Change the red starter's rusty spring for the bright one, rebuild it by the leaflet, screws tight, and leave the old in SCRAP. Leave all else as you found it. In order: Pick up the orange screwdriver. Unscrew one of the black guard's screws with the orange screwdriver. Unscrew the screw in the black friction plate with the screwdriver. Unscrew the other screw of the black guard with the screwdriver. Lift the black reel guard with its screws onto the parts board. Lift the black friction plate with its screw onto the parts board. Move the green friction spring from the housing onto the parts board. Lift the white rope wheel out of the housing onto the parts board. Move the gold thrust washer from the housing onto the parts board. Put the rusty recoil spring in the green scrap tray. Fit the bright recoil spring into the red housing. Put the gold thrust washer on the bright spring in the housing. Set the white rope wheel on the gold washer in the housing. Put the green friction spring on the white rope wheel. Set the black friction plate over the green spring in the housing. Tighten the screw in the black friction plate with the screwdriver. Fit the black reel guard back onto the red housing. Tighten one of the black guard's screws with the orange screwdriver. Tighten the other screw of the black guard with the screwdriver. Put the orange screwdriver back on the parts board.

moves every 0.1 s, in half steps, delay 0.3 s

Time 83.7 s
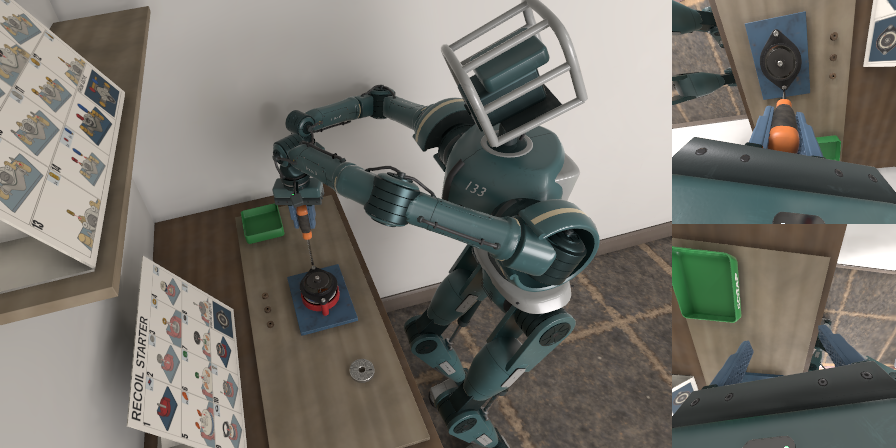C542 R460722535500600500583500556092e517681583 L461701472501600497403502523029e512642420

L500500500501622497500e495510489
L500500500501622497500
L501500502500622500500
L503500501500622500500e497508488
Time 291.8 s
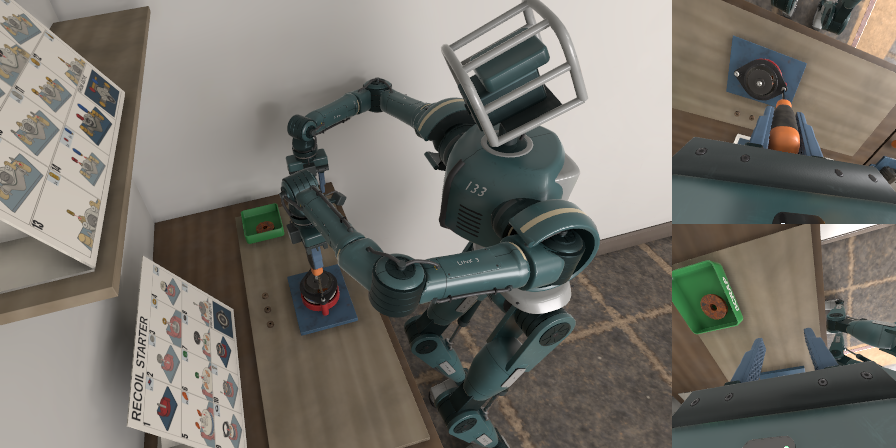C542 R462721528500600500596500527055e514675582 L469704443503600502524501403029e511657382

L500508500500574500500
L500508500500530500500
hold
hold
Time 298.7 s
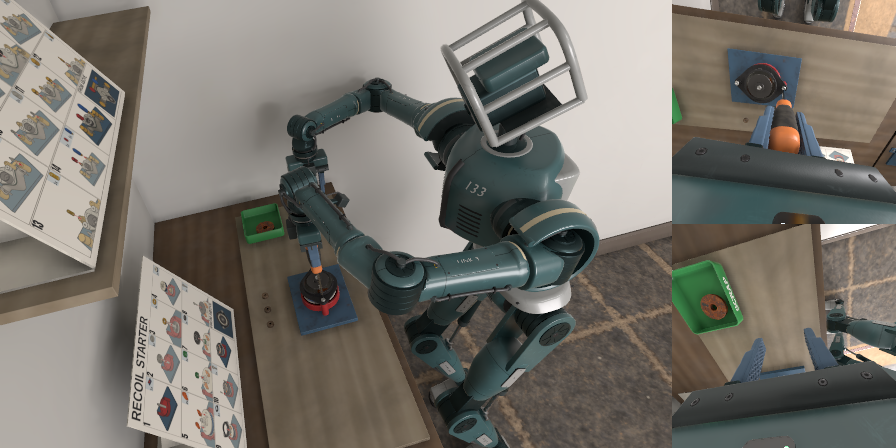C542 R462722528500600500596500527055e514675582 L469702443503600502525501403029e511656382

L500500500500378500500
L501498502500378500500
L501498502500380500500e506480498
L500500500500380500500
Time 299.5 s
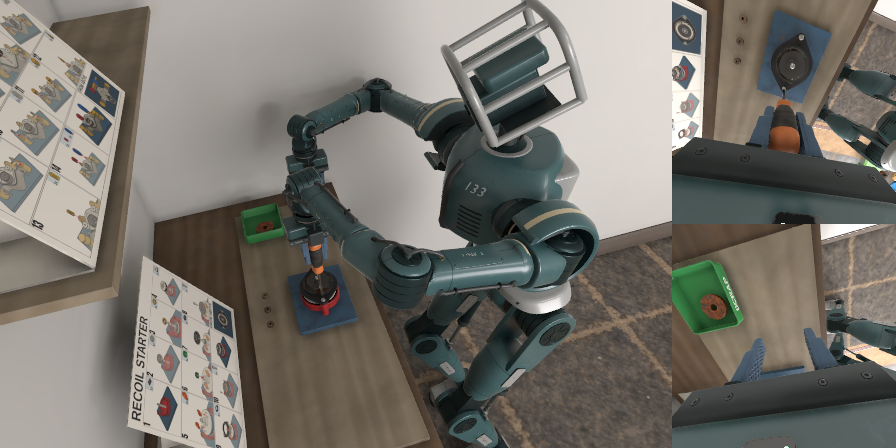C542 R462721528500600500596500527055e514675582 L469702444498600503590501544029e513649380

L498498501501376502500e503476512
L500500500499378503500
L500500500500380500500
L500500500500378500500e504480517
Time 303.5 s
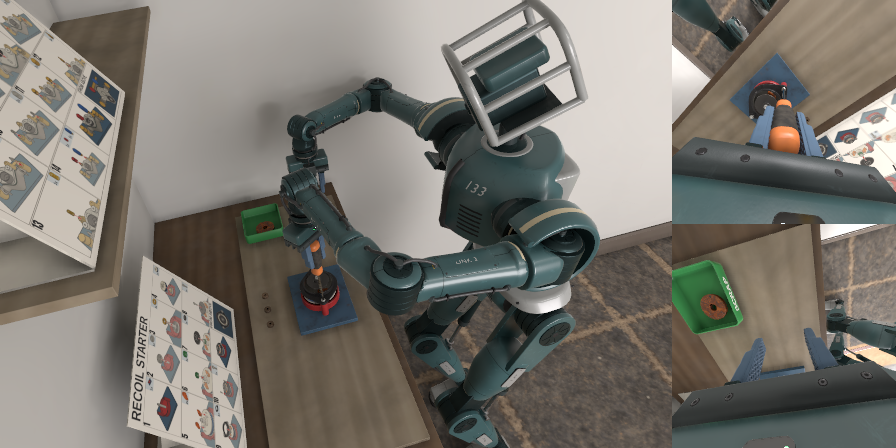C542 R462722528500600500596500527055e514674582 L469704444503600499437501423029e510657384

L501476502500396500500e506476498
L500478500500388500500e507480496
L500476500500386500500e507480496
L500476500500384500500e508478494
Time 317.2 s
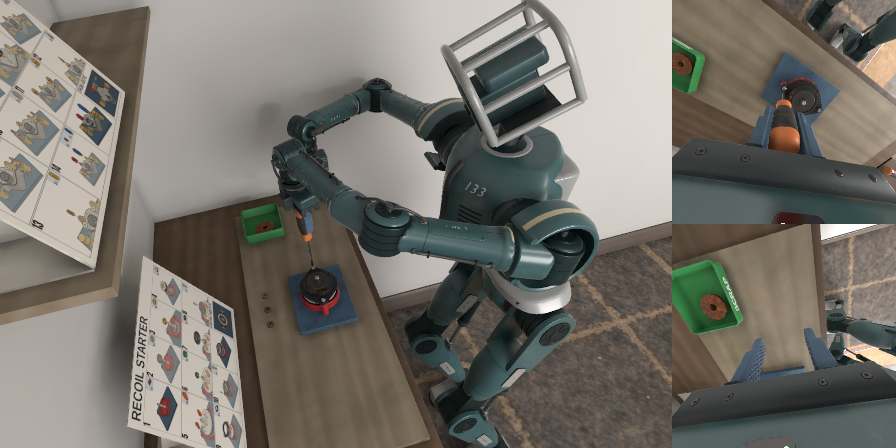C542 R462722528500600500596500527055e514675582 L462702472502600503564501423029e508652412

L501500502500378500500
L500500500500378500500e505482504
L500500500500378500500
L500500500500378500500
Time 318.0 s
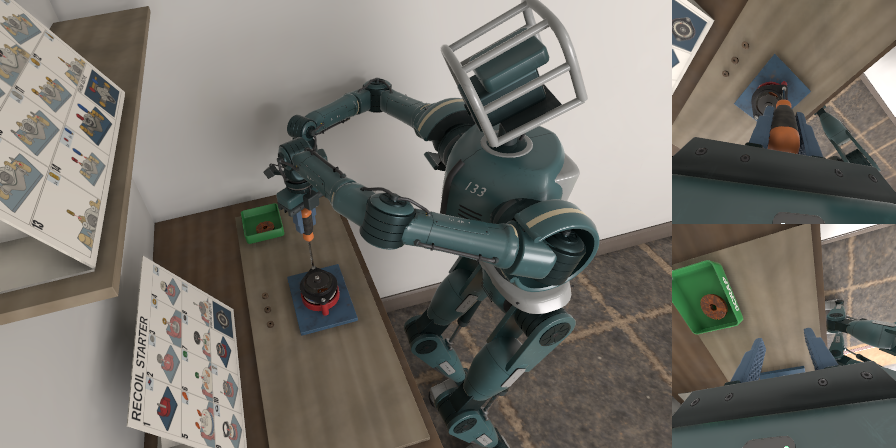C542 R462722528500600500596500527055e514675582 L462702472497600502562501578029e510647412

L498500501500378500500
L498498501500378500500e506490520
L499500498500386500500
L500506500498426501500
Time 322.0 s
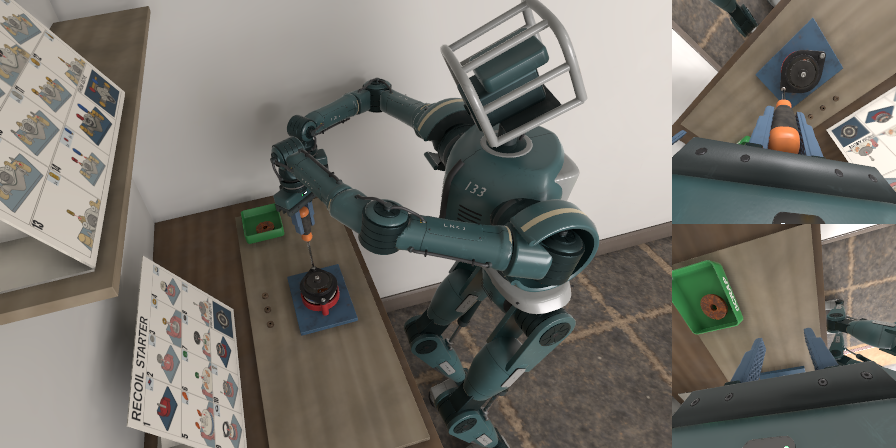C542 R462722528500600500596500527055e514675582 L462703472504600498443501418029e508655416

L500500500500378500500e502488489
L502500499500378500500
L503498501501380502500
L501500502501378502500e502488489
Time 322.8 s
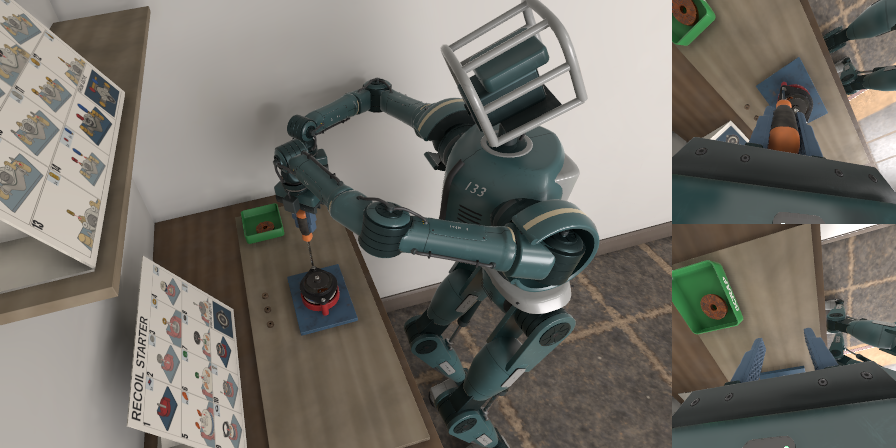C542 R462722528500600500596500527055e514675582 L462702472501600504586502449029e508651411

L501498502500378500500e506482506
L501500502500378500500
L498500501501380502500e505482514
L498500501501380502500
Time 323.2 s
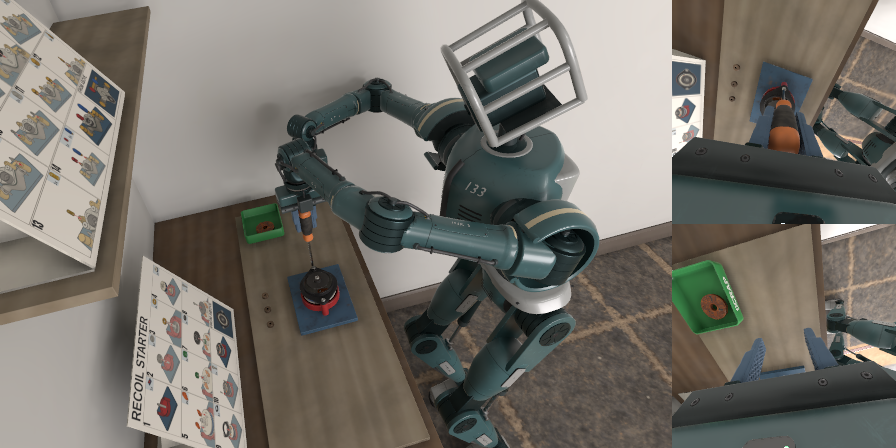C542 R462721528500600500596500527055e514675582 L462702472498600503594501534029e509648411

L498498501500378500500
L500500500500376500500e506488520
L500500500500376500500
L500498500499378503500
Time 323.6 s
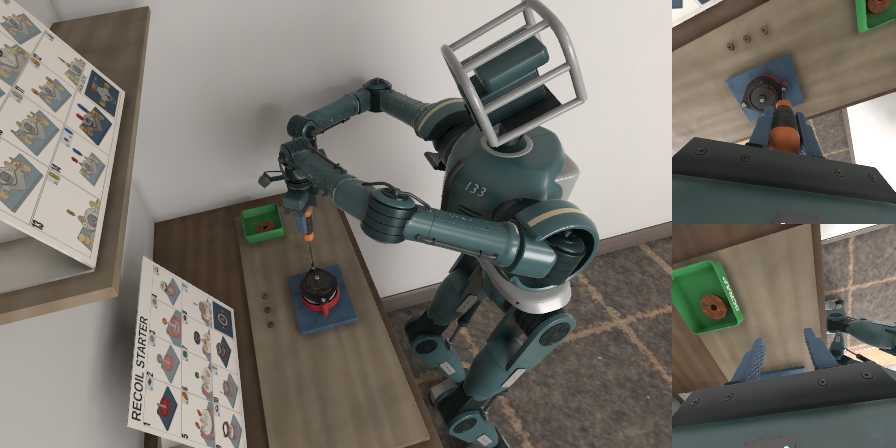C542 R462722528500600500596500527055e514675582 L462702472495600500523501597029e510645413

L497500499501388502500e505490518
L499508498500428500500
L500512500500472500500
L501514502
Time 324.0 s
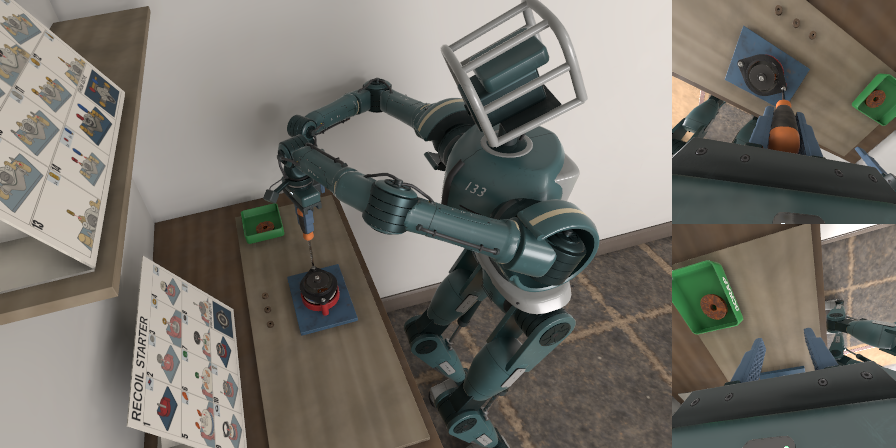C542 R462722528500600500596500527055e514675582 L462702472497600497439501579029e512643417

L500510500500508500500
L500510500500550500500
L500510500500594500500
L500508500499618498500e495510482
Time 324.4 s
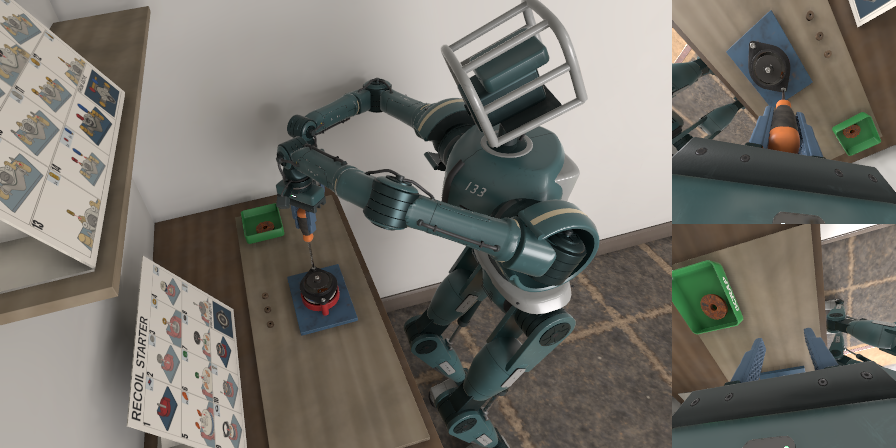C542 R462721528500600500596500527055e514675582 L462703472498600496416501555029e512642418

L500508500500624500500e495506482
L499508498500622500500e494512480
L499508498500624500500e490518482
L499508498500622500500e492518481
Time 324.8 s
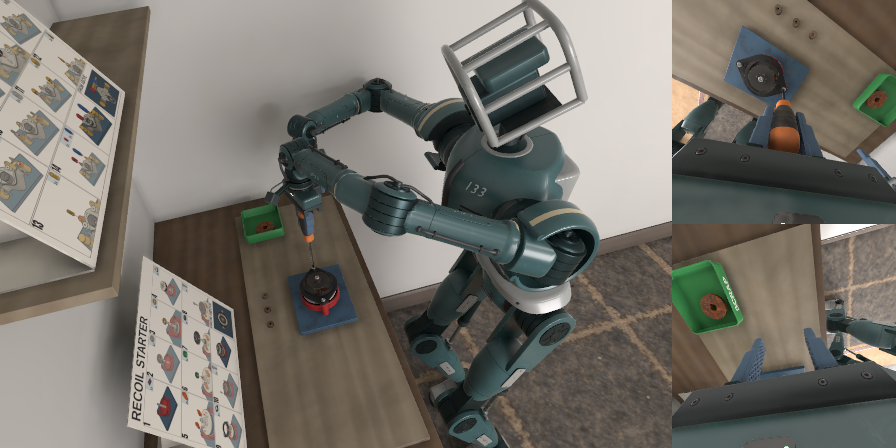C542 R462721528500600500596500527055e514675582 L462704472496600498458501591029e511644416

L499508498500624500500e493518486
L499508498500624500500e494518487
L499508498500626500500e493520490
L500508500500624500500e494520494
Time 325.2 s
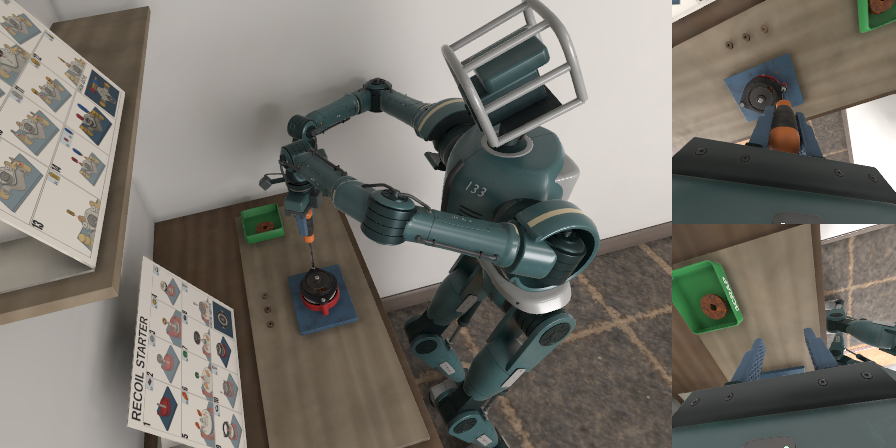C542 R462721528500600500596500527055e514675582 L462704472496600501542501591029e510646412

L497508499500624500500e494520499
L497508499500624500500e496518501
L499508498500622500500e495518503
L500508500500624500500e496518508
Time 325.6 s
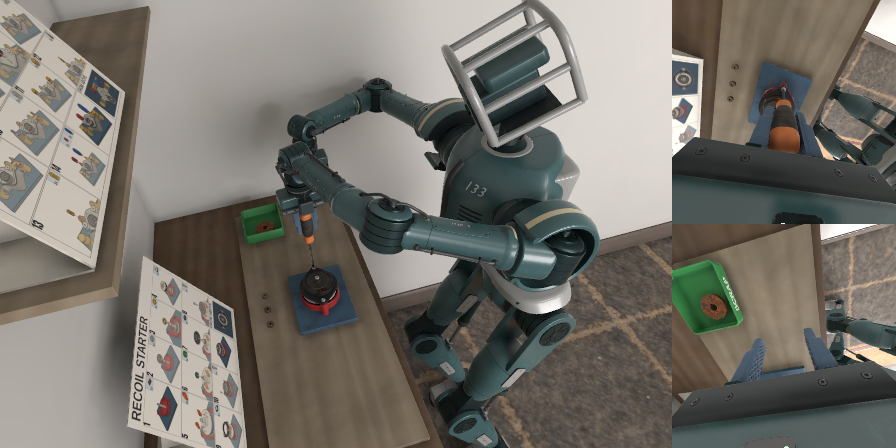C542 R462721528500600500596500527055e514675582 L462704472498600504597501525029e509649410

L498508501500624500500e498516508
L498508501500622500500e498514511
L498506501500622500500e500512510
L498506501500622500500
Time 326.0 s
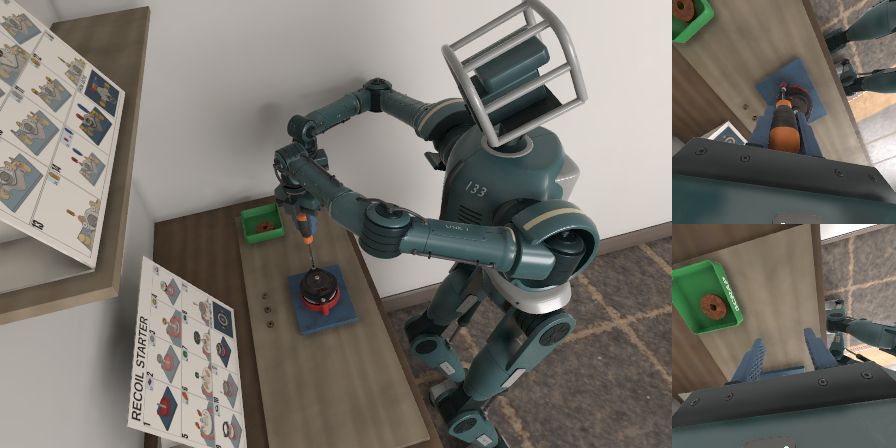C542 R462722528500600500596500527055e514675582 L462704472502600504581501441029e508653411

L498506501500626500500
L498506501500624500500e500506510
L498506501502614499500
L500506500500574500500
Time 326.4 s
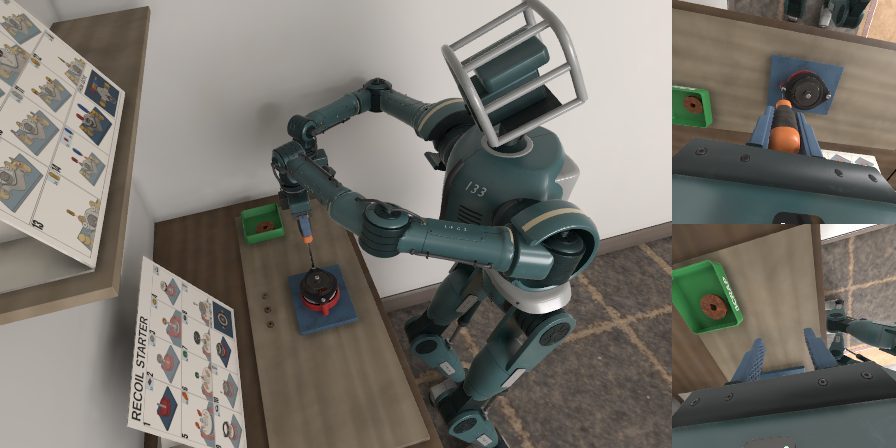C542 R462722528500600500596500527055e514675582 L462704472504600501507501400029e508655414

L500506500500532500500
hold
hold
L500498500
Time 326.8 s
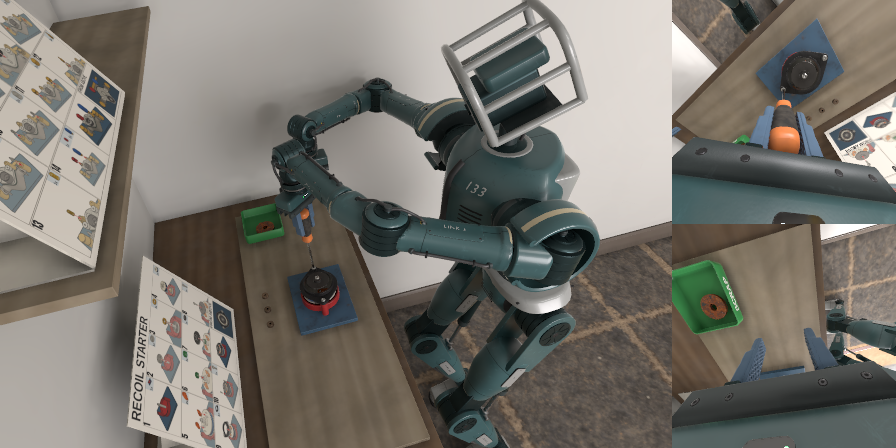C542 R462721528500600500596500527055e514675582 L462704472504600498441501420029e508656416

L500490500500496500500
L500488500500456500500
L502490499500410500500e501488497
L502498499500386500500e502488492
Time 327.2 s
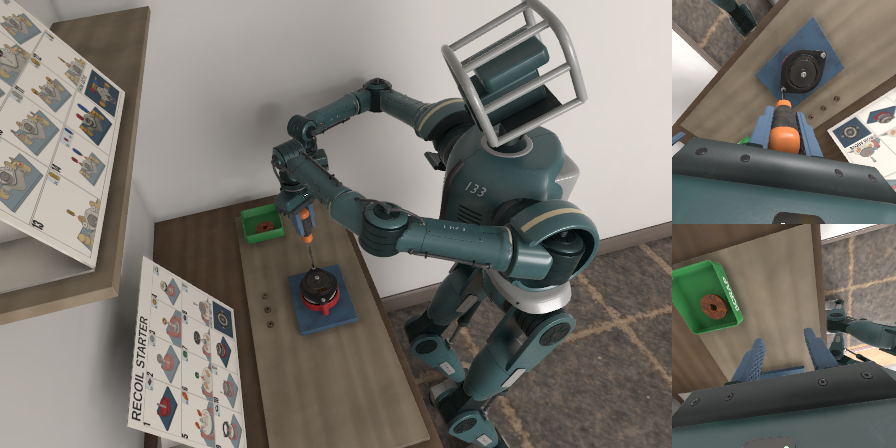C542 R462722528500600500596500527055e514675582 L462704472503600498436501423029e508656416

L500500500500382500500
L500498500501382502500
L500498500500380500500e501490487
L500500500500382500500
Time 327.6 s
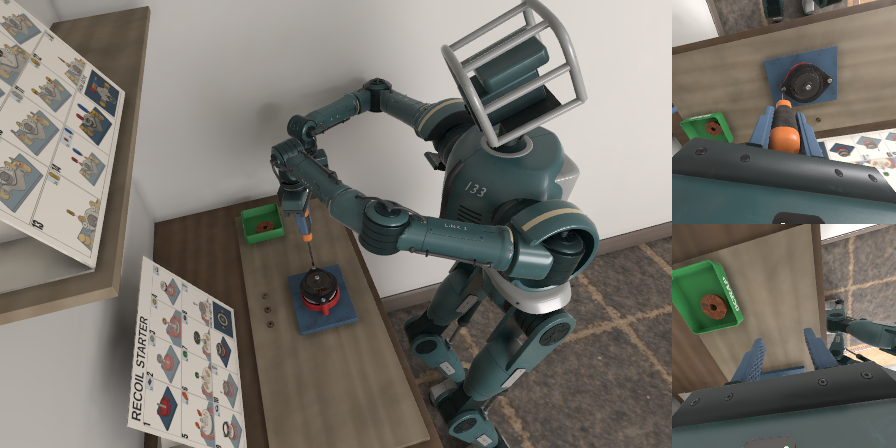C542 R462722528500600500596500527055e514675582 L462703472504600501495501400029e508654415

L500502500500388500500
L500508500500430500500
L500512500500474500500
L501512502
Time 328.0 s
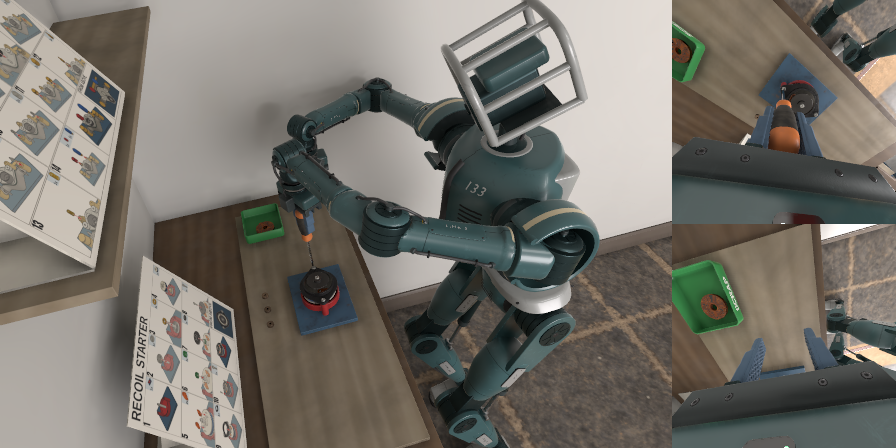C542 R462721528500600500596500527055e514674582 L462702472502600504572501431029e508652412

L500510500500506500500
L500508500500538500500e499502503
L500508500500564500500e499504506
L498508501500552500500e499504506
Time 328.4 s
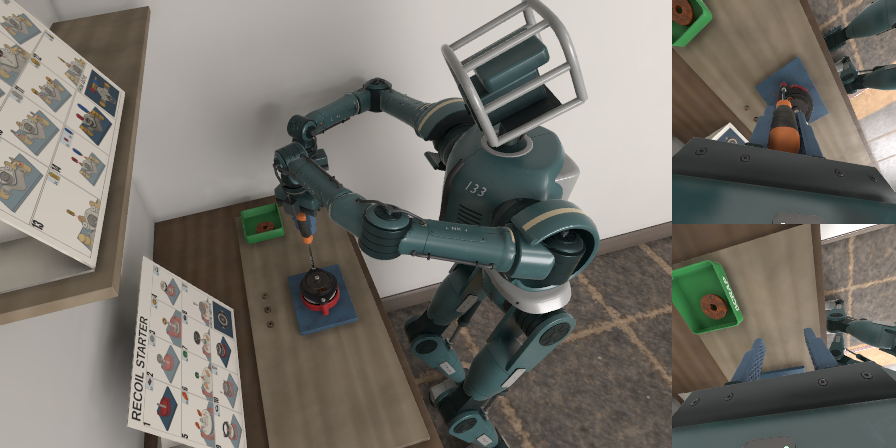C542 R462721528500600500596500527055e514674582 L462704472501600504585501447029e508653411

hold
hold
L500508500500506500500
hold
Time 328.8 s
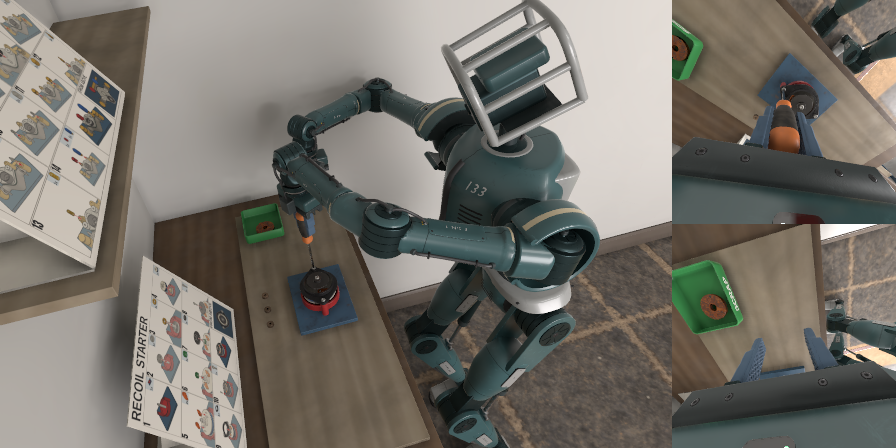C542 R462721528500600500596500527055e514675582 L462704472503600503565501424029e508653412

hold
L500508500500524500500
L500506500500540500500
L500506500500532500500
L498506501500516500500
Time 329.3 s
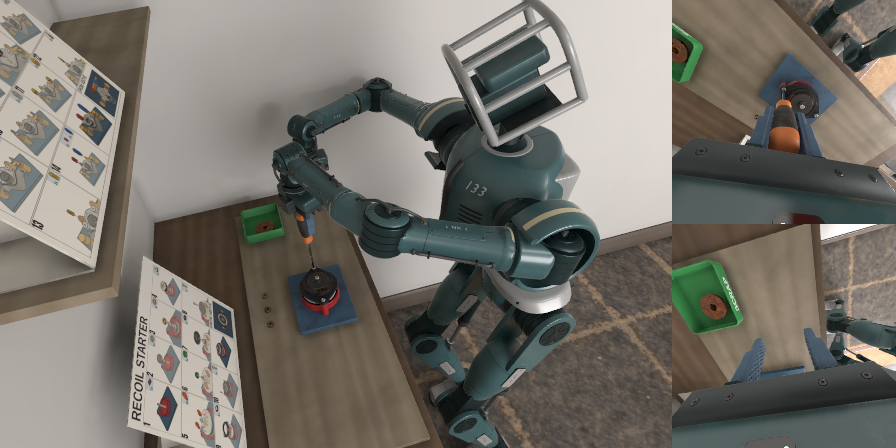C542 R462722528500600500596500527055e514674582 L462704472503600503564501423029e508653412

hold
hold
L500494500
L499476498500500500500
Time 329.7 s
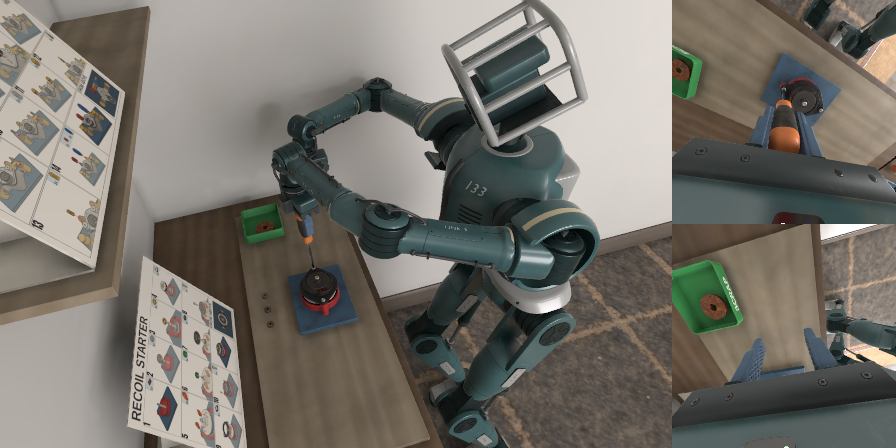C542 R462721528500600500596500527055e514674582 L462704472503600503551501414029e508654412

L502450496501474502500
R503496498500504500500 L510428493501438502500e509456489
R509492484497528495500 L528446484500410500500e511454466
R515486468492554488500 L540464470501396497500e512460439
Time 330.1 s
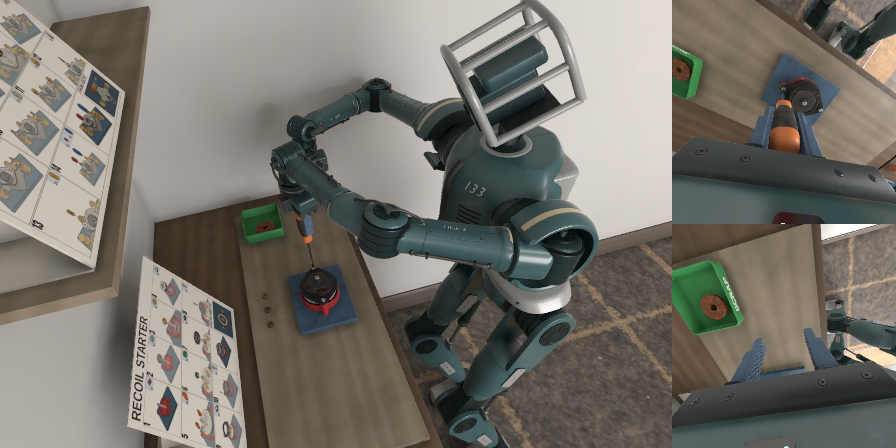C542 R461722528500600500596500527055e514675582 L461702471503600503553501415029e508654413

R522480454489580483500 L546478464506392491500e510474426
R525474444487594480500 L547488466513392484500e511486423
R525474440487600477500 L539498471520396477500e511500420
R525474440486602476500 L529506475528398469500e513514412
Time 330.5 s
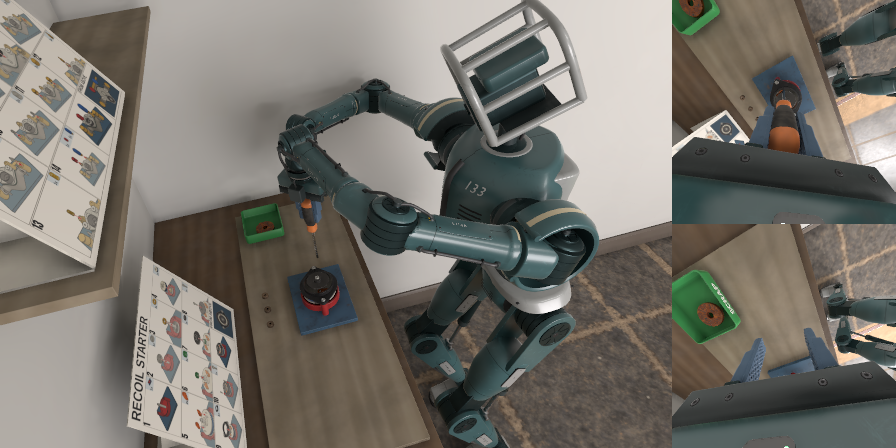C542 R463720525503600497600497508055e513675581 L466691468501600505590501456029e510645405

R523472438486604476500 L522510475534398468500e518520406
R522470439488602475500 L520508477534400468500e528520402
R522466437490600471500 L520506477534402468500e536518403
R521462431491598462500 L518506476534400468500e544512405
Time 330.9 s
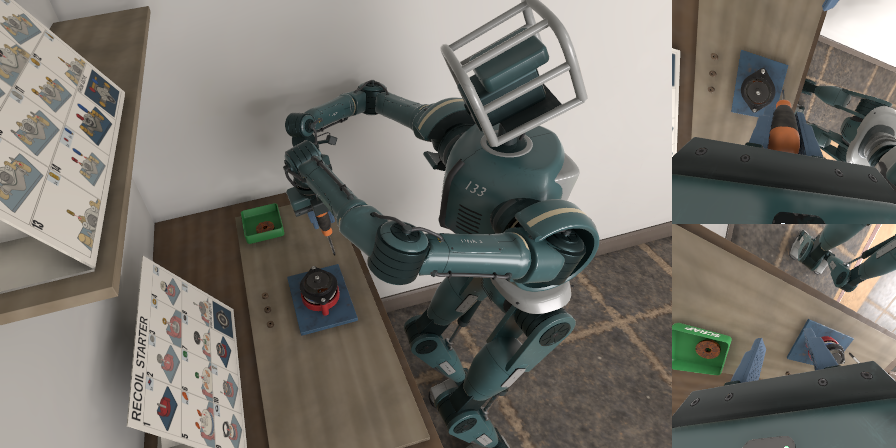C542 R469714511512597480573477435055e510675579 L475691461508596526591482538029e512644388

R520458426492594452500 L515506473532400469500e552506412
R518452423490592446500 L514506474532402469500e557496420
R518448423491588443500 L511504478528418474500
R517448421491586441500 L508502483523436480500
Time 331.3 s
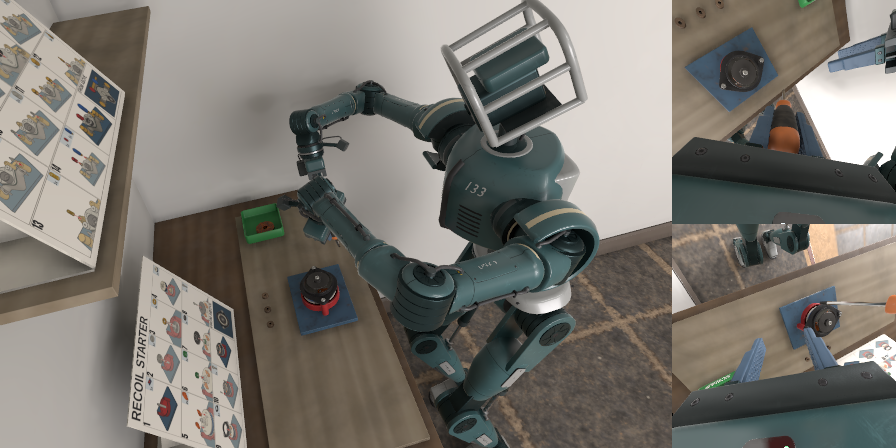C542 R474706497515592464506463407055e508674578 L479692456500585553538451579029e520647368

R514448421490588439500 L503500491514462488500
R513450419491586441500
R515468415490578446500 L500500500
R517492411491564455500
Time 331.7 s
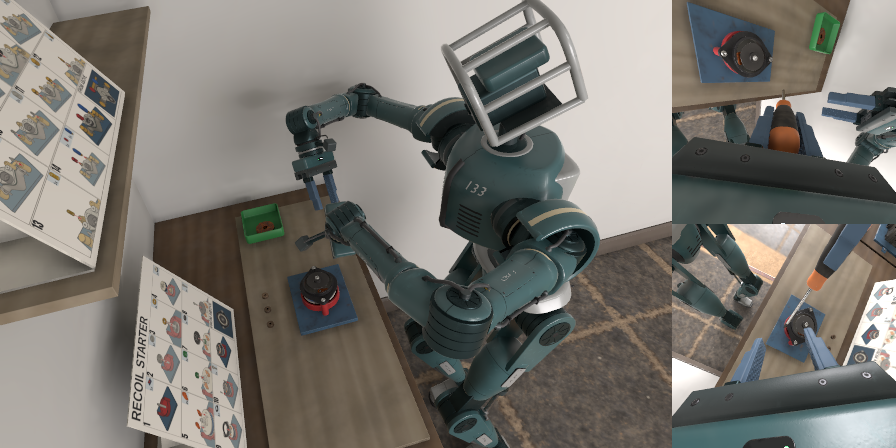C542 R477696481523582447436471429055e502673573 L481693452481575563485435574029e530646354

R516524419495538472500e475504471
R515548432498516489500e475512471
R512552451e482514476
R510538464500500500460
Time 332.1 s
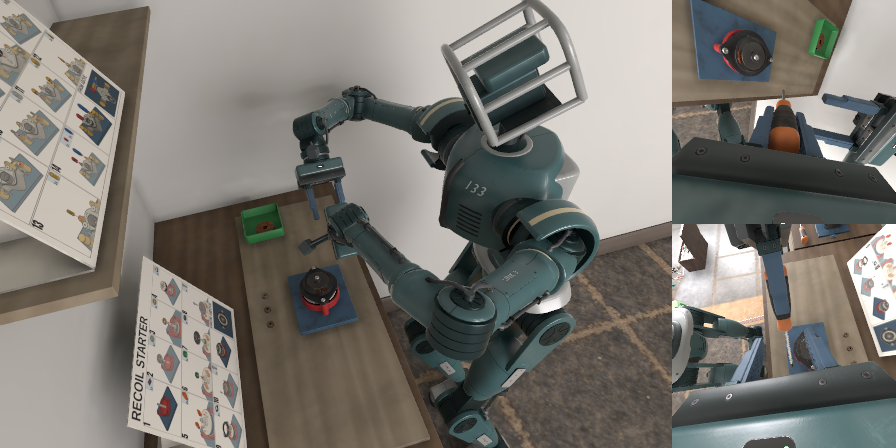C542 R481691463518571432404498472055e498673569 L481693452481575563482434573029e531645353

R504518481500500500460
R501508494500500500460
R500502500500500500460
R501500502500500500464
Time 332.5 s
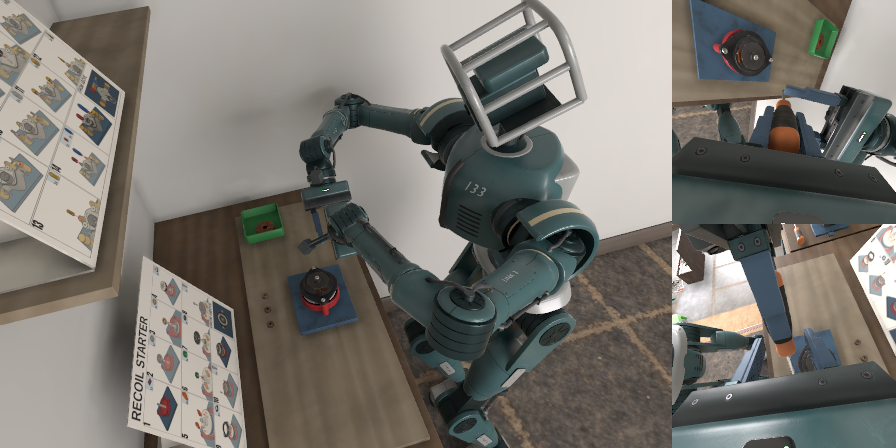C542 R483699453518570431403500475050e494675563 L481693452481575563482434573029e531646353

hold
hold
R498500501 L499500498500498500500
hold
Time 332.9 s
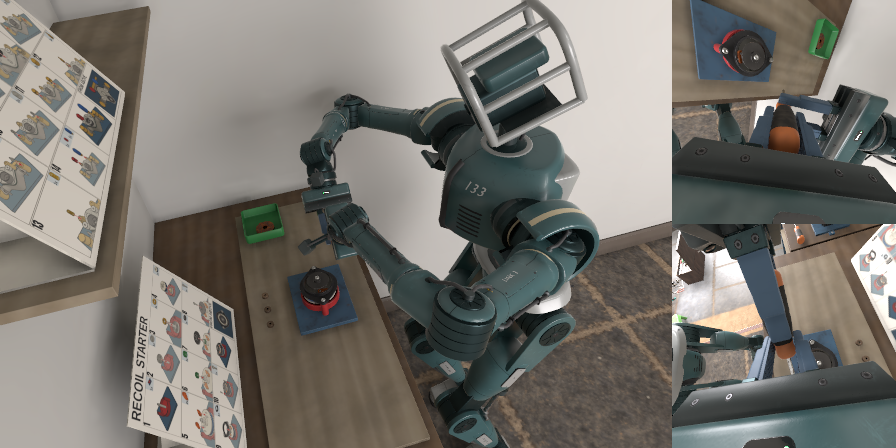C542 R483700453517570431403500475027e493675562 L481693452481575563482434573029e531646353

hold
hold
L502500499500500500523
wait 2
L500498500
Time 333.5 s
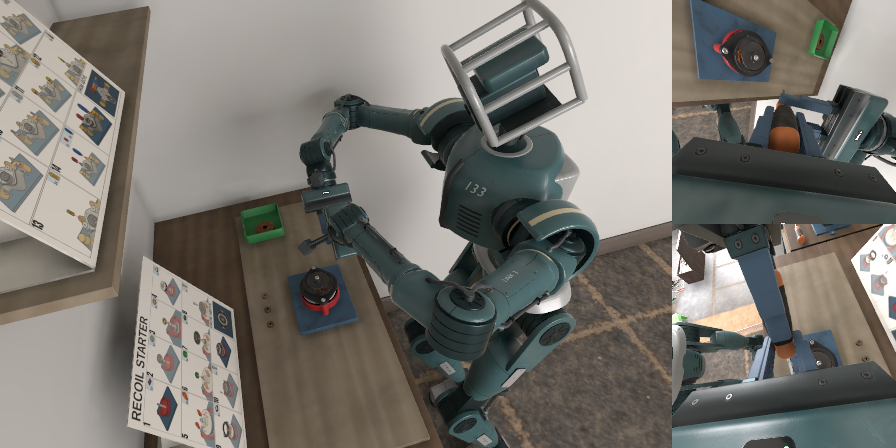C542 R483700453518570431403500475026e493676562 L481693452480575563482434573029e531646353

hold
hold
L503488491
L508466473
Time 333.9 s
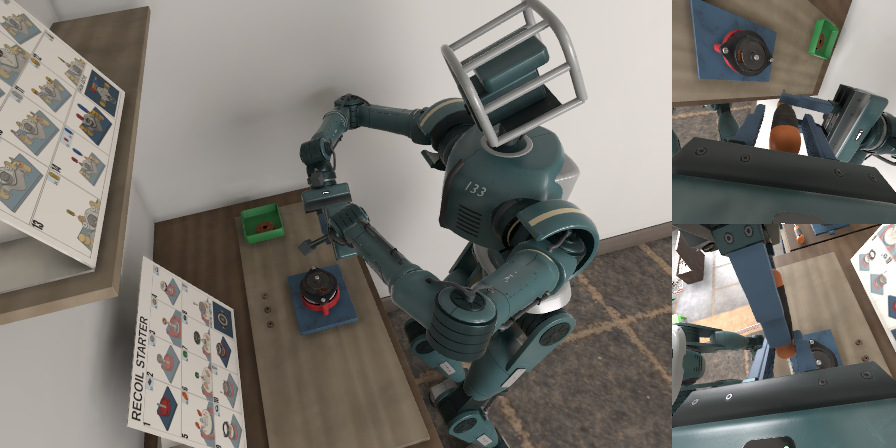C542 R483700453517570431403500476026e493676563 L481693451480575563482434573052e531646353

L514448449e542486469
L520440436
L522446425
L522460415
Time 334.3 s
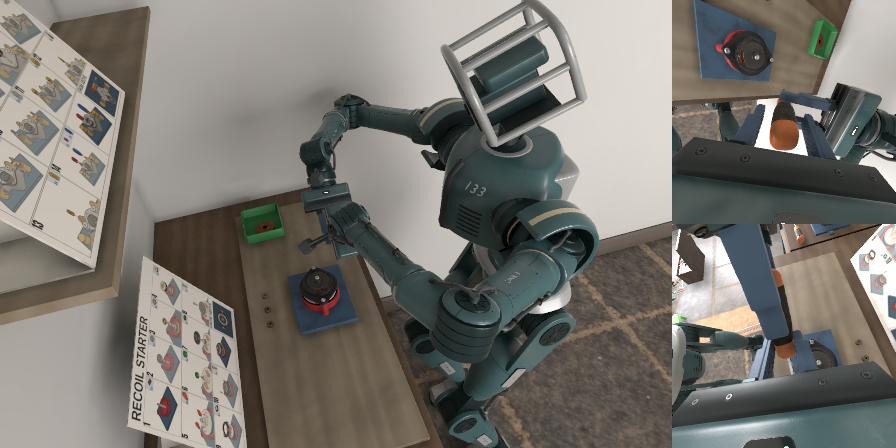C542 R483700453517570431403500476026e493676563 L482690449480575563482434573052e534645351

R497502517502486511500 L525472408
R493508546504462527500 L525480406499500498500
R486516579506440542500 L523484412e564516466
R483520603510422554500 L521486423
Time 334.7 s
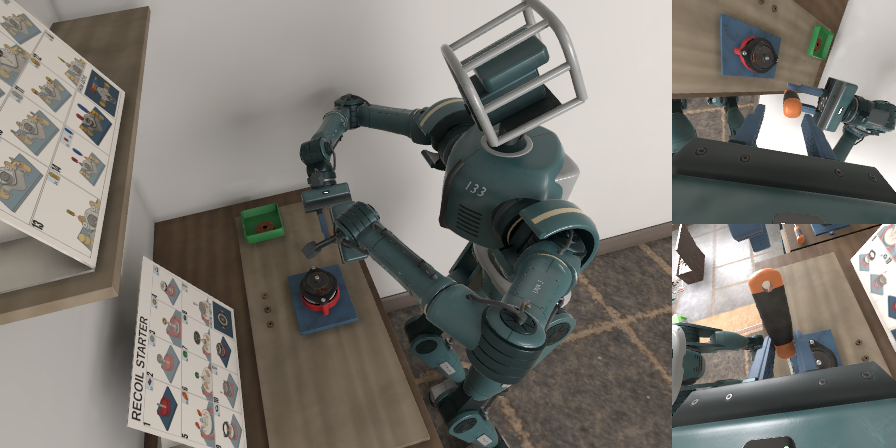C542 R483700453517570431403500476026e493675563 L486679433480575563482434573052e546645342

R479522616510412561500 L515490447
R478522617510410561500 L506496474
R474524619511408563500
R475524616512408560500
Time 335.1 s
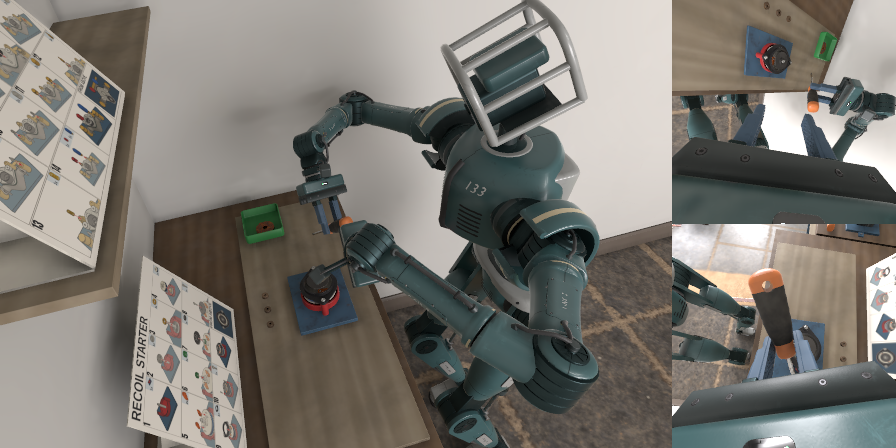C542 R480703468522578442424477440026e498675568 L491675415480575563482434573052e560649334

R477528612511404555500
R484534608511400548500
R489540602511398538500
R493546597513394530500
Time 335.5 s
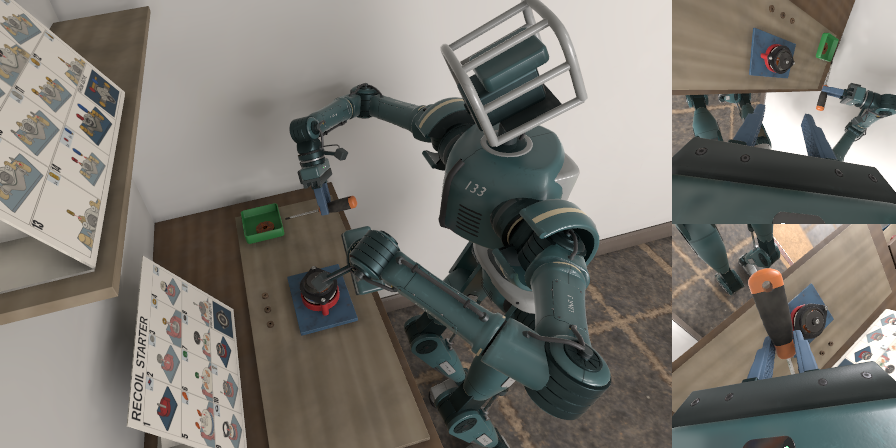C542 R475708492517590461491462408026e506674576 L492674412481575563482434573052e562650334

R495550593512392525500
R495552593514390524500
R496552590516394523500
R493554589516394523500
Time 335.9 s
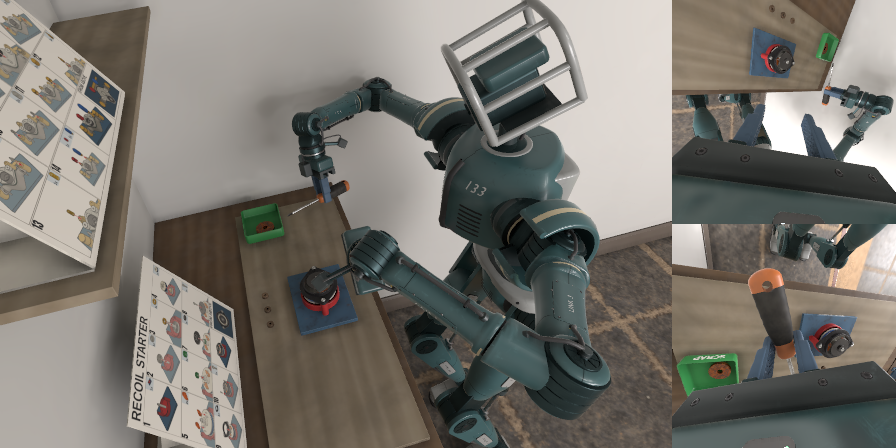C542 R473716514512597478565475428026e515674582 L492674412481575563482434573052e562650334

R493568575512410518500
R495588554509434513500
R497600528506464508500
R498602511502484503500
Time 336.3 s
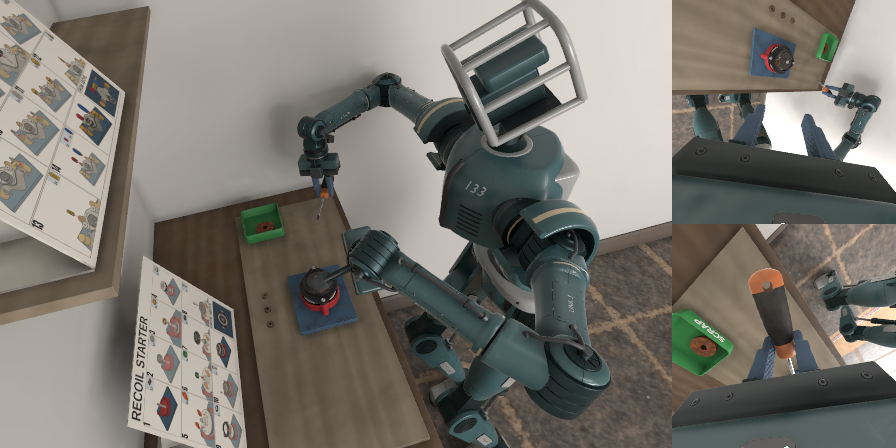C542 R471727533506600495600494494026e524673587 L492674411481575563482434573052e562650334

R499586503
R500560500
R500532500
R499514498
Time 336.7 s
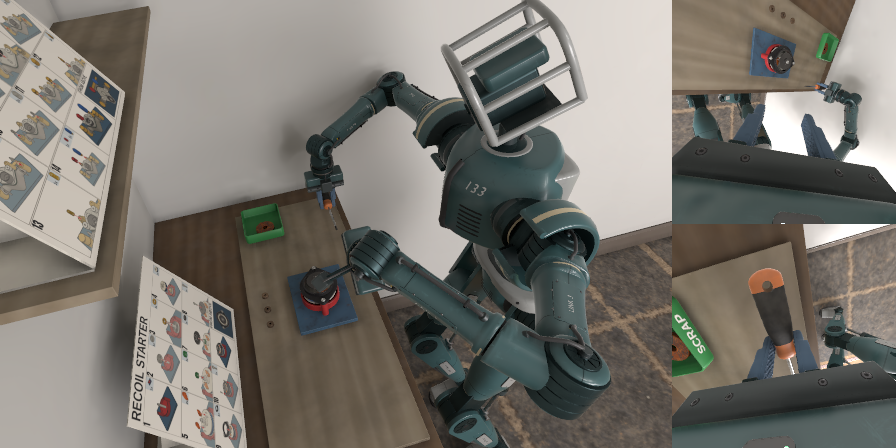C542 R471747540500600500597500526026e526674588 L492674412481575563482434573052e562650334

hold
hold
hold
hold
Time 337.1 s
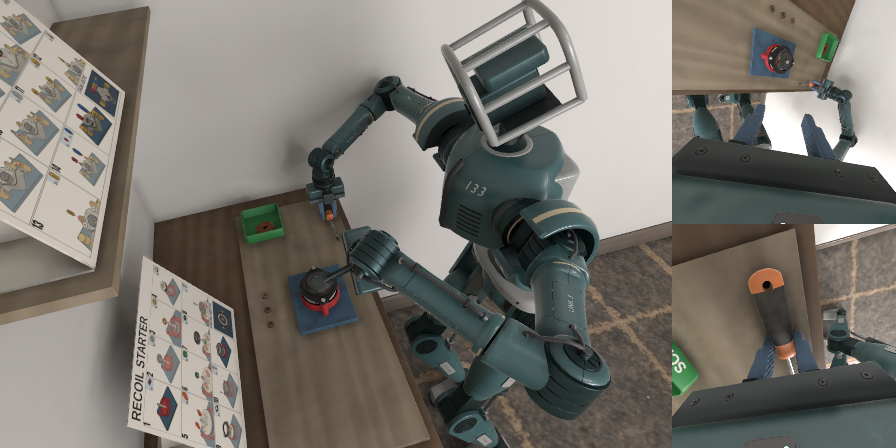C542 R471756540500600500597500526026e525677587 L492674412481575563482434573052e562650334

R500498500500500500521
hold
hold
hold
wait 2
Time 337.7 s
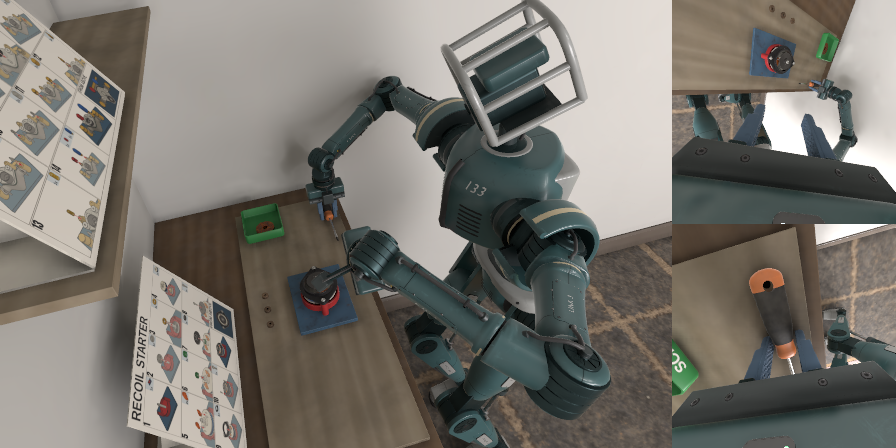C542 R471756540500600500597500526036e525677587 L492674412481575563482434573052e562650334

R500486500
R500462500
R502436499
R503418501
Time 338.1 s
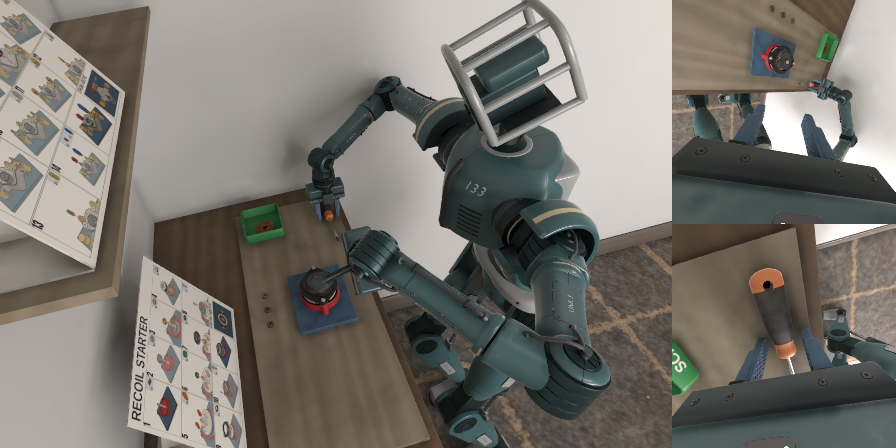C542 R471756540500600500597500526047e525677587 L492674412481575563482434573052e562650334

R500412500
R500410500
R502416499
R502428499
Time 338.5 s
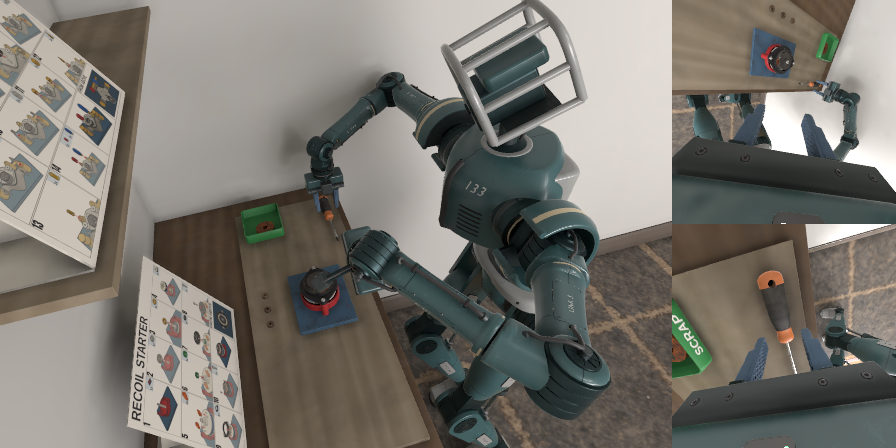C542 R471744540500600500597500526047e527673589 L492674412481575563482434573052e562650334

R500450500
R500478500
R500496500
hold
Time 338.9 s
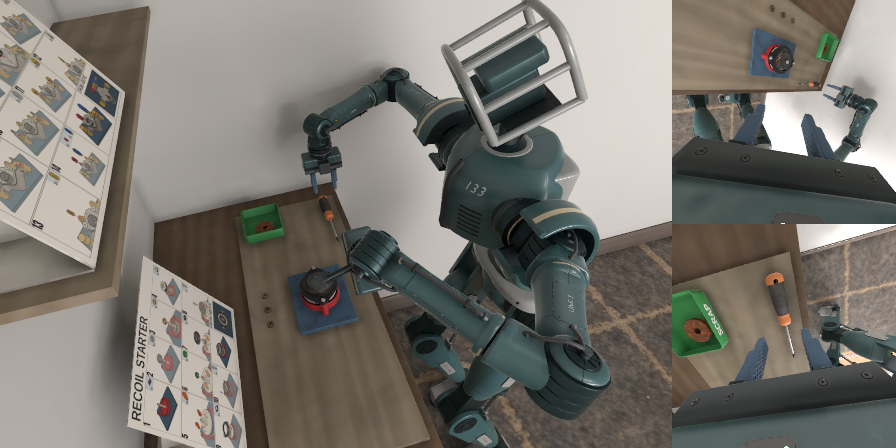C542 R471727540500600500597500526047e529671589 L492674411481575563482434573052e562650334

hold
hold
hold
hold
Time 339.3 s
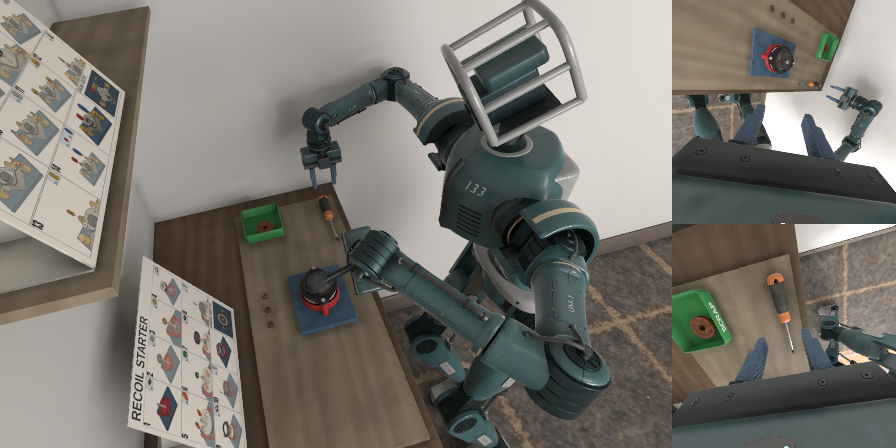C542 R471724540500600500597500526047e528671589 L492674412481575563482434573052e562650334

hold
hold
hold
hold
